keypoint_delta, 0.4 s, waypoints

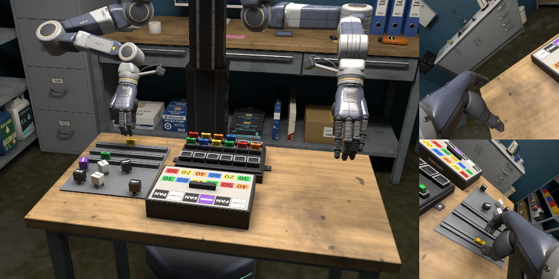R -251 605 1235, 1 100 0, -16 0 -99, 33, tips 15 22 124, 24 70 125, 6 71 125, -10 40 66, -22 39 59. L 318 495 935, -1 100 1, 17 0 99, 96, tips 15 12 123, 21 -106 124, 4 -106 125, -13 -107 122, -28 -104 102. Base. Camera 1566, 0 46 89, 100 0 0

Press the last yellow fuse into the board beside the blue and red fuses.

R500506500501500504499500496t500500499i500500500m500500500r500500500l500500500 L500500500 B500500500
